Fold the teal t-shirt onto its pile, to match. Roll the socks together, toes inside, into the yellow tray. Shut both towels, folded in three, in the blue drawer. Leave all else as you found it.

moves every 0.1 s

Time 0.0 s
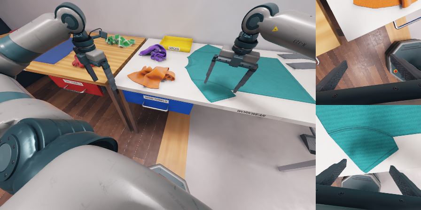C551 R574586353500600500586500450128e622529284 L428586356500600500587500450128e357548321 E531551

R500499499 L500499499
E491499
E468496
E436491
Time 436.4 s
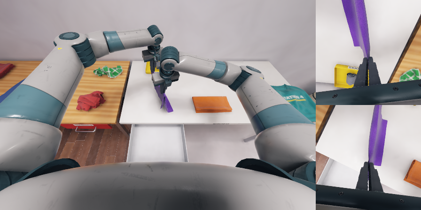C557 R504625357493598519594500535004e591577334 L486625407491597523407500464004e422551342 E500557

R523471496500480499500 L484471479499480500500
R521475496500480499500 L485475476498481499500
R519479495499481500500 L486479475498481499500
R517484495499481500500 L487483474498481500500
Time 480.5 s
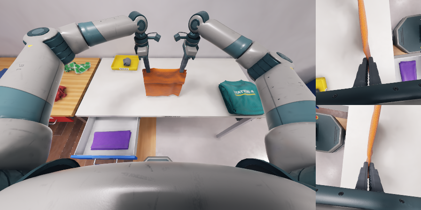C557 R534614391489599500499500600005e602563333 L481614391510599500501500400005e405547339 E500557

R498498492 L498497492
R497496485 L496496485
R494495475e508499496 L494495475e485496495
R492494467 L492494467
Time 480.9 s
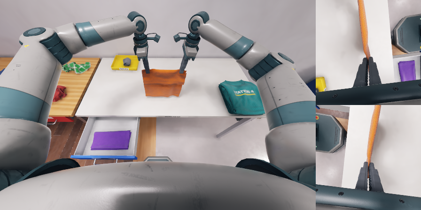C557 R533613388489599500499500600005e603563332 L480613387510599501501501400005e402546338 E500557

R491493461 L491493462
R490493459 L491494459
R490493459 L490494459
R490494460 L490494459
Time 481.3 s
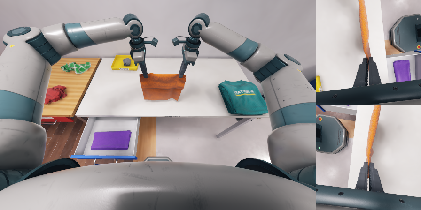C557 R530611376489599500499500600005e607563331 L477612375510599501501501400005e394545335 E500557

R490494460 L491493460
R490494459 L491493460e481496491
R490493459 L491493459e482496491
R491493459 L490493459e483496491
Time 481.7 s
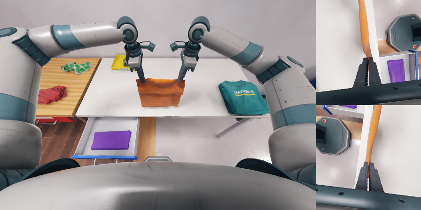C557 R527610363489599500499500600005e610564329 L474610363510599501501501400005e388544331 E500557

R491494459 L490493459e484496491
R491494461 L491493461e484495491
R492494466e501491501 L492494466
R493495473e503485501 L494496473498500500500
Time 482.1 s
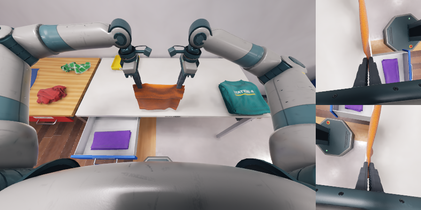C557 R525608351489599500499500600005e610563329 L471608350510599501501501400005e382541328 E500557

R496496483e502484501 L496497482
R498499490
hold
hold
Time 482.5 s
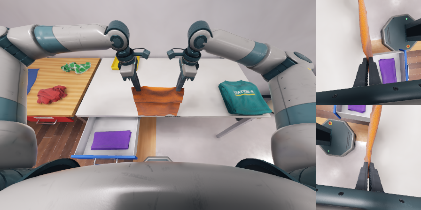C557 R524608347489599500499500600005e611560329 L470608346510599500501500400005e381541328 E500557

hold
hold
hold
hold
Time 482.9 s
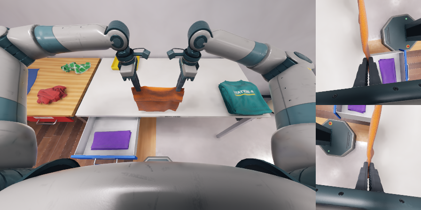C557 R524608346489599500499500600005e611560329 L470608346510599500501499400005e381541328 E500557

hold
B499503500
B498510500
B496520500
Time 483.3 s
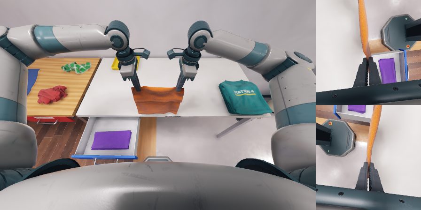C557 R523608346489599499499500600005e610560329 L470607346510599499501499400005e379541327 E500557

R496498498 B494530500
R494498498501500499500 B491539500
B490546500
B488553500
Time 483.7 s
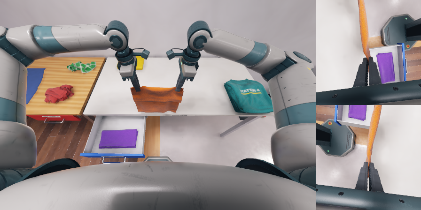C557 R523608346489599500499500600005e610560329 L470607346510599500501499400005e380541327 E500557

B487558499
B487562499
B486565500
R499499499 B486566500
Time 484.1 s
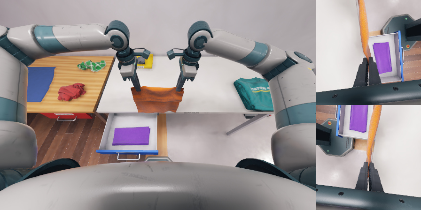C557 R523608346489599500499500600005e611560329 L470607346510599500501499400005e380541328 E500557

B486566500
B486564500
B486561500
B488556500
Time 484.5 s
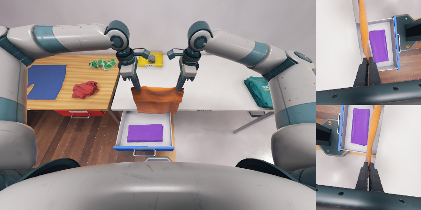C557 R524608346490599500499500600005e609560329 L471608346511599500501499400005e378541327 E500557

B490550500
B491542500
B492534500
B494525500
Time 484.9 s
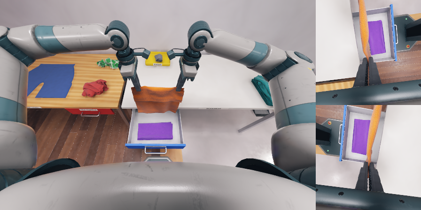C557 R524608347490599500499500600005e613560329 L471608346511599500501499400005e382541328 E500557

B497516499
hold
hold
hold
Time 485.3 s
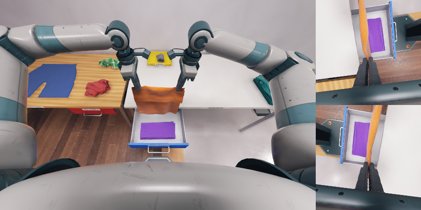C557 R524608347490599500499499600005e612560329 L471608346511599500501499400005e382541328 E500557

hold
hold
hold
hold
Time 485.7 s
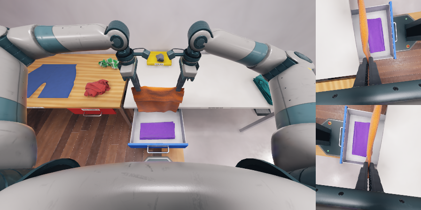C557 R524607346490599500499500600005e611560329 L470607346510599500501499400005e381541328 E500557

hold
hold
hold
hold
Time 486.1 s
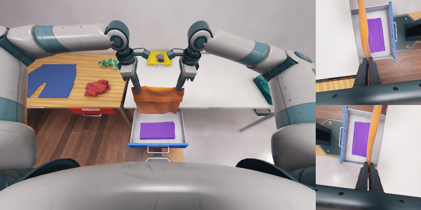C557 R523608346490599500499500600005e611560329 L470608346510599500501499400005e381541327 E500557

hold
hold
hold
hold
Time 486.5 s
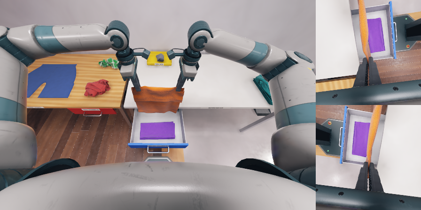C557 R524608346490599500499500600005e611560329 L470608346510599500501499400005e381541328 E500557

hold
hold
hold
hold
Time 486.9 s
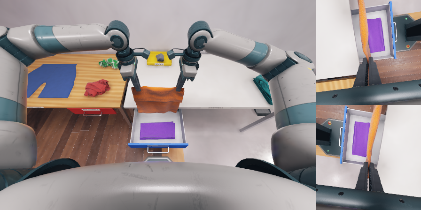C557 R524608346490599500499500600005e611560329 L470608346510599500501499400005e381541328 E500557

hold
hold
hold
hold
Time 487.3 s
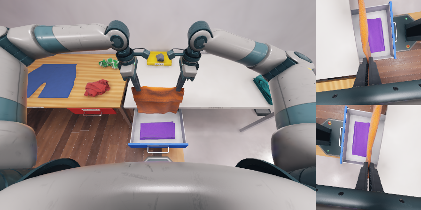C557 R524608346490599500499500600005e611560329 L470608346510599500501499400005e381541328 E500557

hold
hold
hold
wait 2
R500502495 L500502495
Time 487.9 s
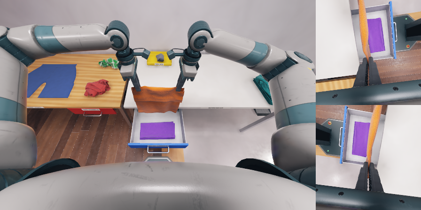C557 R524608346490599500499500600005e611560329 L470608346510599500501499400005e381541328 E500557

R500506491499500500500 L500506491
R499511485 L499511485499500500500
R499515481498500500500 L499515481498500500500
R499518478498500500500 L499518478
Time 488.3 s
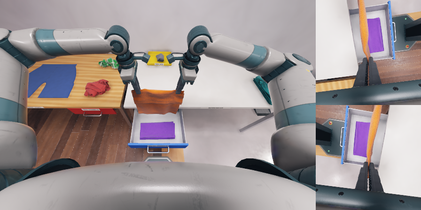C557 R523611343490599500499500600005e612562329 L470611343510599499501499400005e380543327 E500557

R499519478498500500500 L499519477498501500500
R499519478498499500500 L499519477498501500500
R499520478497499500500 L499519478
R500520479 L500520479498500500500
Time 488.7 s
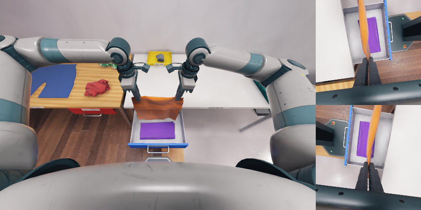C557 R523617336490599497499503600005e612566327 L470617336510599497501497400005e379548327 E500557

R500520479497500500500 L500520479497500500500
R500521480 L500521479
R499521480498500500500 L499521479
R499521480498500500500 L499521480498501500500
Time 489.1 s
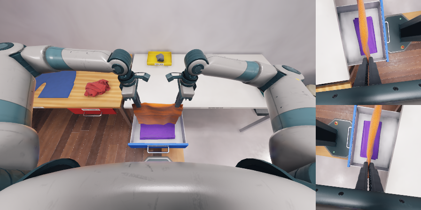C557 R523624330490599495498505600005e613571326 L470624329510599495501495400005e379553326 E500557

R499521481498500500500 L499522481
R500522480497499500500 L500522481497500500500
R500522481497499500500 L500523481497500500500
R500523482497500500500 L500522482497500500500
